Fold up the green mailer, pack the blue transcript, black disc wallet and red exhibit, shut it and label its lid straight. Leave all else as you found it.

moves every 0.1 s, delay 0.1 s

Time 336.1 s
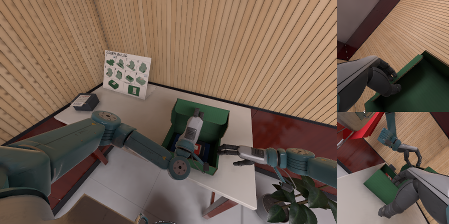C544 R565631314456586525420450532080t515499624i521594625m504594625e619559242 L530594338535543583484590460022t515472624i521434626m504436625e445581319 E522544

L492485480486500506500m501497500e493506496
Ri500492502 L493484480485500506500t500503500i500498500m500496500e496510494
L493483480485500506500t500505500i500496500m500493500e501511493
L492482480486500506500m500495500e507511493
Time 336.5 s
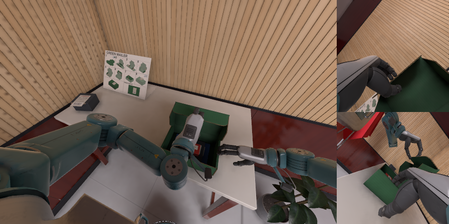C544 R565631314456586525420450532080t515499624i521595625m504595625e619559242 L527589330531560574477580444027t515474624i521432626m505432625e443583317 E522544

L492481481486500506500m500498500e512513490
L493482483487500505500e516515488
Ri500490501 L496489490492500503500e513510491
hold
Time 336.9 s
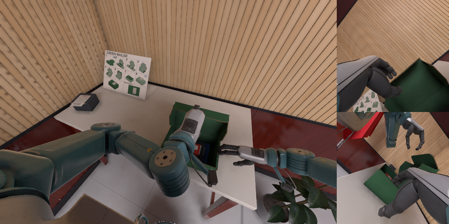C544 R565631314456586525420450532081t515499624i521595626m504595625e619559242 L523581321525576559470564430034t515478624i521429626m505429625e448590313 E522544

Ri501490501
L501500501
L501500501t500503501i500497500m500497501
L502500505497500501500t500508501i500491500m500492501
L503500508494499502500t500513500i500486500m500486500e504503497
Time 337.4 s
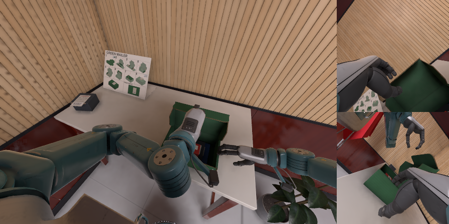C544 R565631314456586525420450532080t515499624i521594626m504594625e619559242 L523581321525576559470564430035t515478624i521429626m505428625e449590312 E522544

Rm501493500 L504500509493499503500t501517500i500483500m500483500e506505495
L504500510494500503500t500518500i500483500m500482500e505504496
L504500511494500503500t500519500i500483500m500482500e505501499
L505500511493500502500t500513499
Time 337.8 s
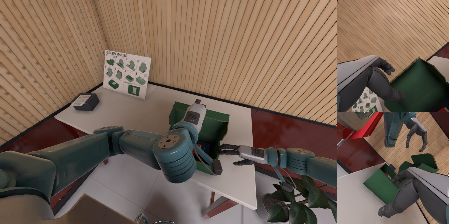C544 R565631314456586525420450532080t515499624i521594626m504594625e619559242 L524581324521582552468557424071t515496625i521410626m505410626e451591311 E522544

Ri500491500 L505501511493500502500i500494499
L504501510494500502500
L504502510494500503500
Rm500494501 L504502510493500503500
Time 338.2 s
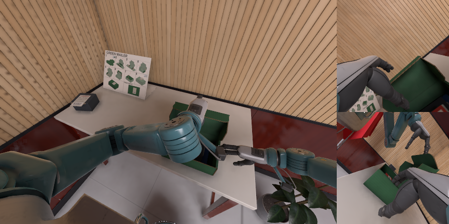C544 R565631314456586525420450533080t515499624i521594625m505594625e619559242 L526581328518589543466546418094t515509624i521401626m504398625e453590312 E522544

Ri500491501 L504502510493500503500e503494504
L504502510494500502500e502491506
L504503510494500502500e502493505
Ri500491502 L504504509493500502500
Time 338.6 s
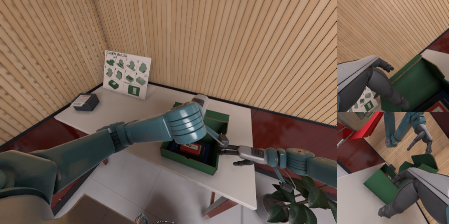C544 R565631314456586525420450533080t515499624i521594625m504594625e619559242 L528582332514593535465538414094t515509624i521402627m504398625e454588313 E522544

Rm500494501 L504504509493500502500
L504505509493500503500
L504505509494500503500e503495504
L504505510494500502500e501492506
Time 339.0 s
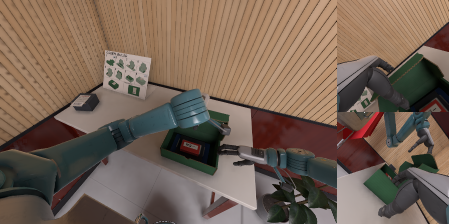C544 R565631314456586525420450532081t515499624i521595626m504595625e619559242 L529584335510596525464527411094t515509624i521402627m504398625e456586314 E522544

Ri500490501 L503505510493500502500e500491506
Rm499493500 L503505509493500503500e501491505
L503507508494500503500e501493505
L503509507494500502500e500493505
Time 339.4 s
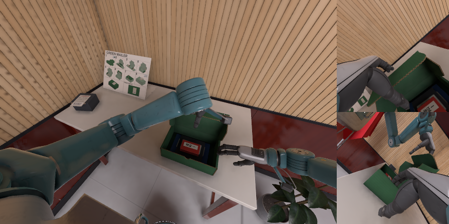C544 R565631314456586525420450532080t515499624i521594626m504595625e619559242 L530587338506599515463516409094t515509624i521402627m504398625e457582317 E522544

L502513506493500503500e497493505
L501514503493500503500e496493505
Rm500493500 L497510492495500502500e495499502
L493506482497500501500e496505498
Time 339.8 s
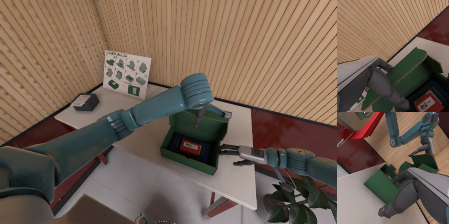C544 R565631313456586525420450532080t515499624i521594626m504594625e619559242 L531591339502600505462505408094t515509624i521402627m504398625e456580318 E522544

L491505477497500501500i500495498e497507496
L491506477496500501500i500494498e497507496
L492509478495500502500i500494498e497504498
Rm501494500 L492513480493500503500i500495498e496501500
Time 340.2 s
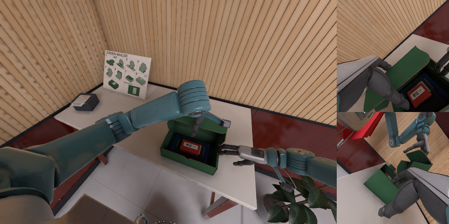C544 R565631314456586525420450532080t515499624i521594626m504594625e619559242 L527593330501600501462502407095t515509624i521400626m504398625e455582317 E522544

L493516482492501504500i500496498e494500501
Ri500491500 L495518486492500504500e494499501
L497512492494500502500e496499501
L499505498i500497498m499501500
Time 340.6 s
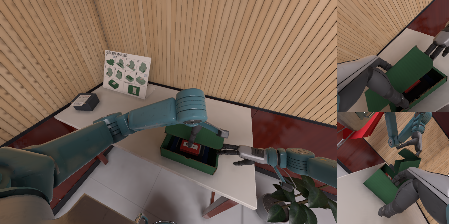C544 R565631314456586525420450532080t515499624i521594625m504594625e619559242 L524600322496599491462490408096t515509624i521397625m504397625e452582318 E522544

Ri500491501m500493501 Li500498498
Li501498498m499502500
Lt500496500m500501500
L501503501t500496501i501500500m500502500
L501504501499500501500t500492502i500503501m500503501e498496503
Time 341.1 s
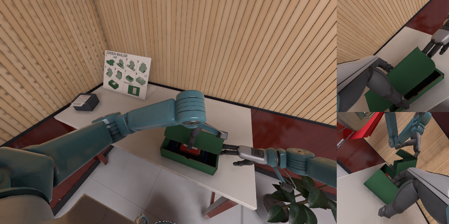C544 R565631314456586525420450532080t515499624i521594625m504595625e619559242 L523600321496599489462489408094t515507624i521398625m504397625e452582318 E522544

Ri500491502 L501505501498500501500t500493501i500504501m500504500e497493504
L500505501e497494504
L500504501500500500500e496495504
L500503500501500500500t500499500m500501500e496495504
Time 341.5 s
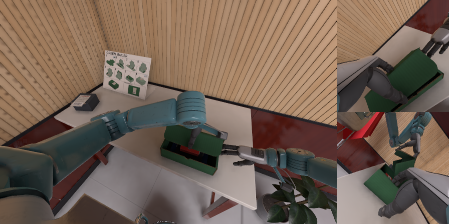C544 R565631314456586525420450532081t515499624i521595625m504595625e619559242 L524602322495599488462487408083t515499626i521402627m504401625e451580319 E522544

Ri501490501 L500502501501500499500t500499500i500500499m500501500e497495503
L500503500501500499500e496495503
L500502500502500499500t500499500m500501500e497494503
Rm501493500 L500500499503500499500t500499500e497494503
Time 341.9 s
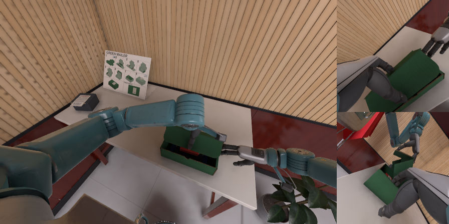C544 R565631314456586525420450532080t515499624i521594626m504595625e619559242 L523603321496600491462490408079t515498626i521405627m504402625e449577321 E522544

L500500498i500498499m500501500e498494503
L499501498503500499500e497494503
L500505499509500497500i500499499
L500510501514500494500t500499500
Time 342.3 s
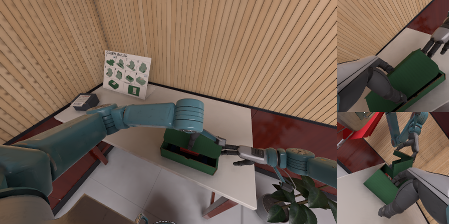C544 R565631314456586525420450532080t515499624i522594626m505594625e619559242 L523603321498600495462495408078t515497626i521405627m504403625e448575322 E522544

Rm500493500 L501516503515500494500
L502520505514500495500
Ri500491500 L503522506510500496500
L503523507508500496500
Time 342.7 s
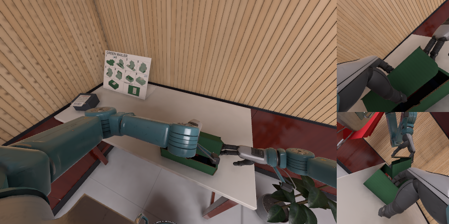C544 R565631314456586525420450533080t515499624i522594626m504594625e619559242 L524608322506599516462517409077t515497626i521408628m504403625e445579320 E522544

L501523503510500496500
Ri499491501 L498522497512500496500m500501500
L496520492507500497500
L496518491501500499500
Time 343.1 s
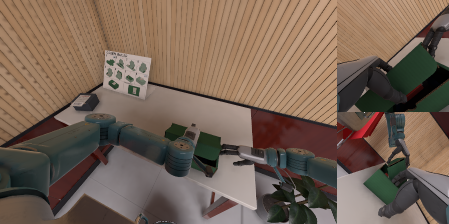C544 R565631314456586525420450532080t515499624i521594625m504594625e619559242 L524617323512595530464533413078t515498625i521407628m504403625e442584317 E522544

Ri500492502 L498513494i500499499
L499507498t500499500i500501499
Li500503500
Rm500493501 Li500503500
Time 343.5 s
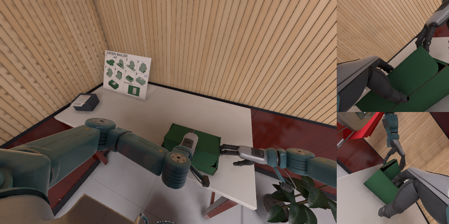C544 R565631314456586525420450532080t515499624i521595626m504594625e619559242 L523621321514594532465535413080t515498625i521403627m504403625e441586315 E522544

hold
L501504502
L502503505498500502500
Ri501491500 L502502507
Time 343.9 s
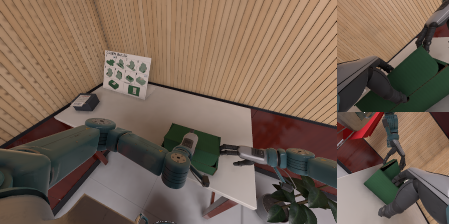C544 R565631314456586525420450532080t515499624i521595626m504595626e619559242 L523621321514594532464535413080t515498625i520403627m504403625e441586315 E522544

L502502507
Rm500493500 L502503507497499501500t500496500i501499499
L502504506495499502500i501498499
L502504505495500502500
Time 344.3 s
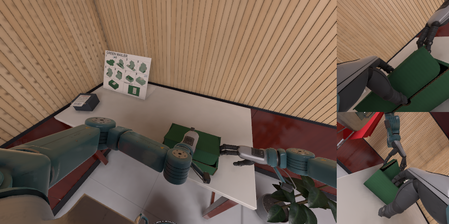C544 R565631314456586525420450532080t515499624i521594625m504594625e619559242 L524620323513594530464533413080t515500625i520406628m504404625e442586316 E522544

Ri500492501 L501504504495500502500t500496501
L501505503495500503500
L500505502495500503500
L500505501494500502500
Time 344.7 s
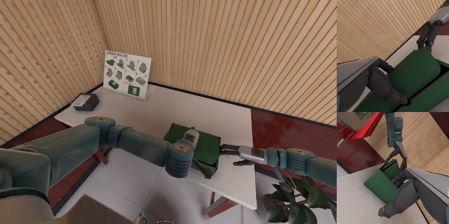C544 R565631314456586525420450532080t515499624i521594625m504594625e619559243 L525621324510596524463526411081t515500625i521405627m504404625e442585317 E522544

L499506500494500502500
Li500501499
hold
Ri501492502 L500505501498500502500
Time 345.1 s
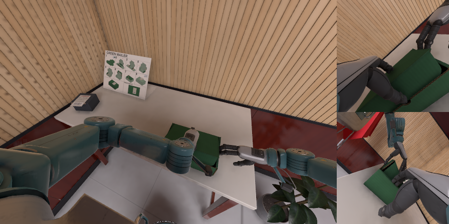C544 R565631314456586525420450532080t515499624i521594625m504594625e619559242 L524621323509597520463522410081t515499625i521404627m504403625e442585317 E522544

hold
hold
hold
L498506498494500503500
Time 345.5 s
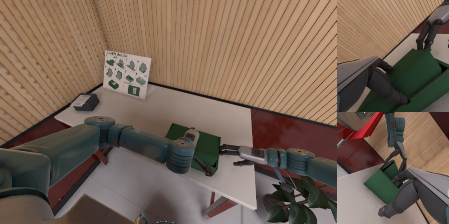C544 R565631314456586525420450532081t515499624i521595626m504595626e619559242 L524621323509598520463522410081t515499625i520404627m504403625e442585317 E522544

L497506494491500504500
Ri500491501 L496506491490500505500t501498500
L495506488490500505500t500498500
L496504489490500504500t500498500i500502500
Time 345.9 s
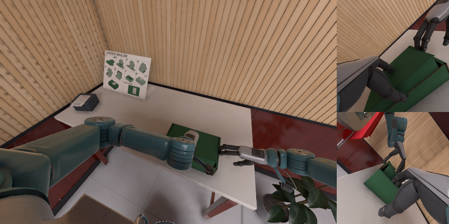C544 R565631313456586525420450532081t515499624i521595626m504595625e619559242 L523622319504600509462510408077t515496626i521406627m504403625e442585316 E522544

Ri500491500 L497503492490500504500t500497500i500501499m500502500
L498503495493500503500t500496500i500502499
Lt500495500i500502499m500503500
Lt500509499i501498498m500499501
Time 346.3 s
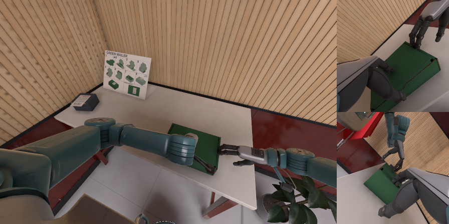C544 R565631314456586525420450532080t515499624i521594625m504594625e619559242 L521623316500600500462500407071t516493626i520409628m504405625e443586316 E522544

R500501501500500500500 L500500501500500500500i501496497
Rm501493500 Li501493495m500498500
L501501501
Ri501496501m500497499 Li500498500
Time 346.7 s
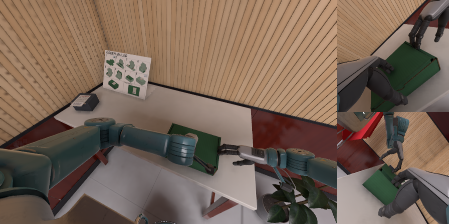C544 R565631314455585525420448532077t515499624i521590625m504591626e619560242 L521623316500600500462500407083t515502625i521404624m504404626e443586316 E522544

hold
R502503499i500497501m500498500
R502507498i500498501m500499500 L499503498495500502500
R503513496 L498506494489500504500
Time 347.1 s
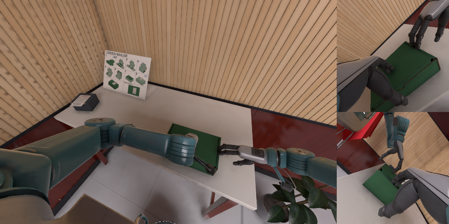C544 R565631314455586525420449532078t515499624i522591626m505592625e619559242 L521623316500600499462499407085t515503625i521403625m504403625e443586316 E522544

R503514496i500498500 L498507493490500504500
Rm500496500 L499505497495500502500
Ri500493501
Lm501502501
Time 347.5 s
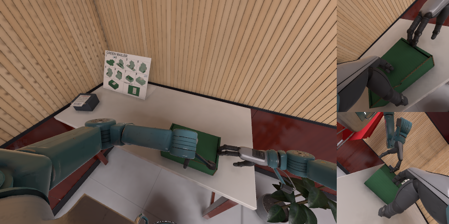C544 R566632313454585526421447531083t515499624i521597625m504597625e619561242 L521624314496599490462489408085t515503625i521403625m504402625e443586316 E522544

Ri500491501m500493500 Lm501503501
R505496497m500492500 L499493500
R511478494i501490501m500491500 L500478499
R516464493i501492501 L501467500m500501500
R518459492i500502500m500502500 L500465500m499499500e508481511
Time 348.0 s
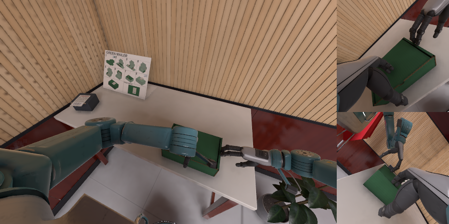C544 R568626311456586525420449532075t515499624i521589626m504590625e623554237 L520618313496599489462488408084t515503625i521403625m505405626e445583317 E522544

R514471494i500506499m500505500 L500476500e506482511
R506488498 L500490500
hold
hold
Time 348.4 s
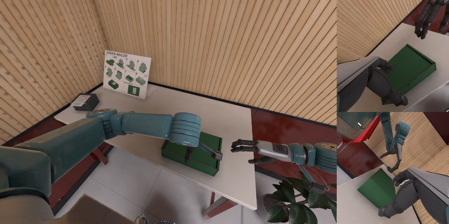C544 R573616309456586525420450532079t515499624i521593625m504593625e625549234 L520610313496599489462488408084t515503625i521403625m504404626e447579320 E522544

hold
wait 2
R500500499
L501500499
hold
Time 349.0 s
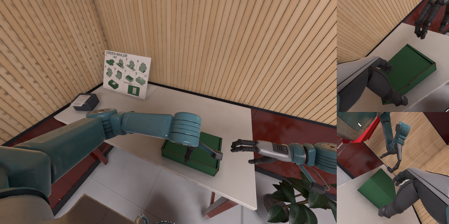C544 R573616309456586525420450532080t515499624i521594625m504594625e625549234 L520609313496599489462488408084t515503625i521403625m504404626e447579320 E522544

hold
hold
R503479493 L485504515507501497500t500497500i500505500m500503500
R506461487 L470507529514501494500t500491500i500510500m500509500
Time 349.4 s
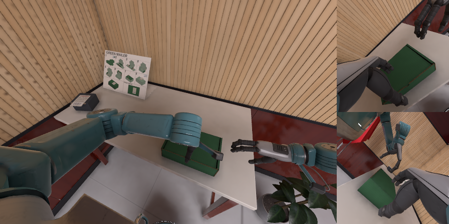C544 R573615308456586525420450532080t515499624i521594625m504594625e625549233 L520610314496599490462489408084t515503625i521403625m504404626e447579320 E522544

R504469490 L464508533517501492500t500489500i500513500m500512500
L465509533517501492500t499489500i500513500m500512500
L466510535517501493500t499490500i500513500m500512500e443491487
L466509535517501493500t500490500i500512500m500512500
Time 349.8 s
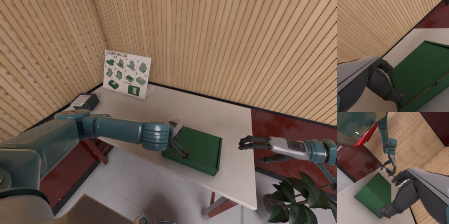C544 R575605305456586525420450532080t515499624i521594625m504594625e627543227 L504614332509598518461520410055t515490625i521420625m504419626e418577316 E522544

L465509534517501492500t500490500i500512500m500512500
L465510534517501492500t500491500i500510500m500512500
R500500500 L466510535517501492500t500490500i500505500m500506500
L466509535517501492500t500497500i500501500m500501500
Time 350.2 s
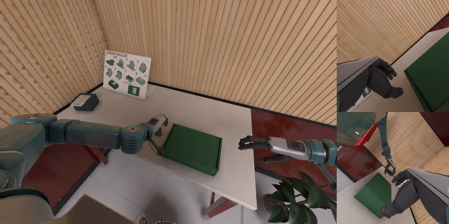C544 R575605305456586525420450532080t515499624i521594625m504594625e627543227 L490618348520589541464546419031t515478625i521433625m504433626e398573307 E522544

L465509534517501492500t501493498i500506499m500504499e476491482
L465510534518501493500t500498500i500502500m500502500e483494486
L466510535518501493500t500494499i500503499m500502499
L467510535517501492500t501485496i499508497m500505498
